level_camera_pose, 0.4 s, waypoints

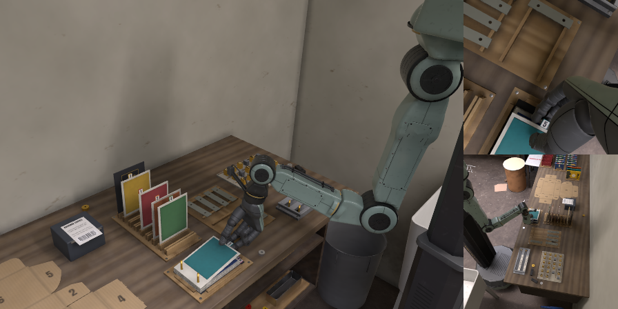R 13 842 984, -62 66 -43, 49 75 44, 17, tips 19 38 149, 31 74 150, 7 74 150, -13 50 71. Base. Camera 899, 2 48 88, 100 -3 0
R503711496438566457549575544017t500500500i500500500m500500500r500500500 B500500500

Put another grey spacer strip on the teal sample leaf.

R514708505464584459539554575031t501493500i500507500m501507500r500499508
